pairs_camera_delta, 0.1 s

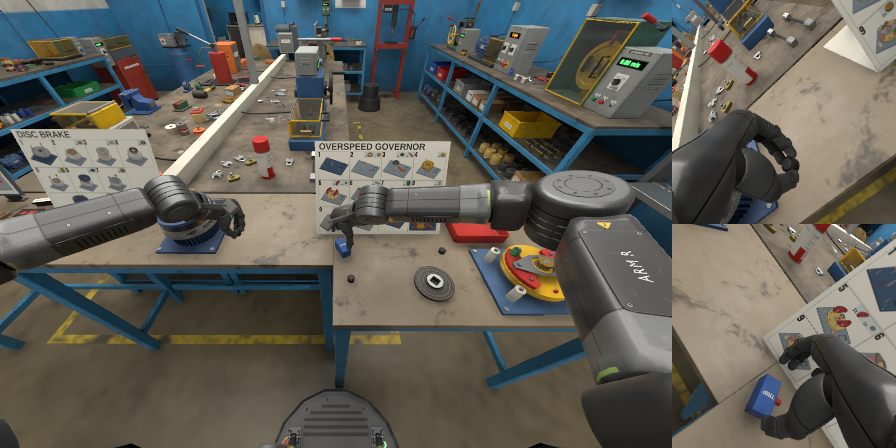R 18 37 674, 0 70 71, -45 -63 63, 68, tips 15 5 124, 24 88 125, 7 88 125, -10 40 66, -22 40 59. L -285 18 640, 1 70 71, -13 70 -70, 13, tips 15 -30 124, 24 -58 126, 6 -58 125, -10 -43 56, -22 -42 51. Base. Head 0 45. Camera 576, 0 -70 -71

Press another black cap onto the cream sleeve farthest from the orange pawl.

R: position x=+1 y=+0 z=+0 rotation rx=-0.1 ry=+0.2 rz=+0.0 grip=-1 thumb thumb_x=+0 thumb_y=+0 thumb_z=+0 index index_x=+0 index_y=+0 index_z=+0 middle middle_x=+0 middle_y=+0 middle_z=+0 ring ring_x=+0 ring_y=+0 ring_z=+0 little little_x=+0 little_y=+0 little_z=+0 | L: position x=+0 y=+0 z=+0 grip=-13 thumb thumb_x=+3 thumb_y=-15 thumb_z=-4 index index_x=-2 index_y=+11 index_z=-4 middle middle_x=+0 middle_y=+5 middle_z=-2 ring ring_x=+0 ring_y=+0 ring_z=+0 little little_x=+1 little_y=+0 little_z=+1 | base forward=+0 left=+0 turn_left=+0.0
